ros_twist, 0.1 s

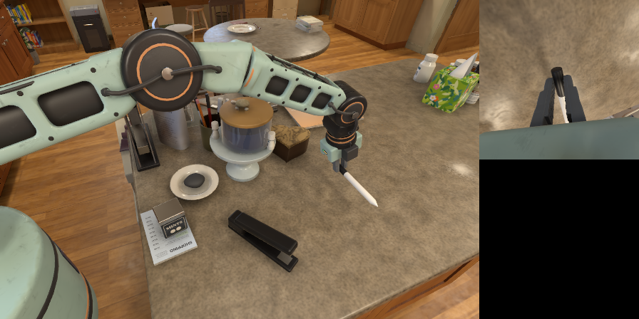R 640 -543 966, 20 -19 -96, 68 -68 27, 13. Camera 55 -499 1478, 68 30 -67, 40 -92 -1

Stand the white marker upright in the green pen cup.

twist: {linear: {x: -0.024, y: 0.054, z: 0.123}, angular: {x: 0.15, y: -0.31, z: -0.19}}
gripper: {position: 0.010}
